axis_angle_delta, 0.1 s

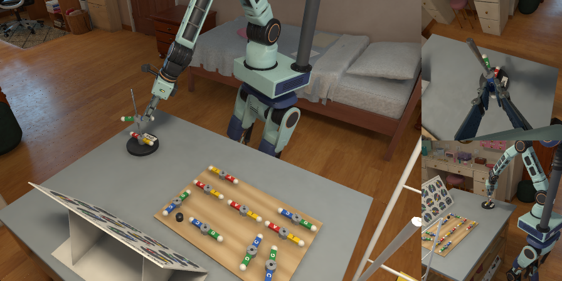R 577 -8 995, 43 -28 -86, -54 -84 0, 15. Base. Camera 892 943 1641, -42 -66 -63, -84 55 -2

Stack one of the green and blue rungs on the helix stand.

position: 0.0 0.1 -2.8; rotation: 0.50 -0.15 0.85 0.1; gripper: 0.0
base: 0.0 0.0 0.0
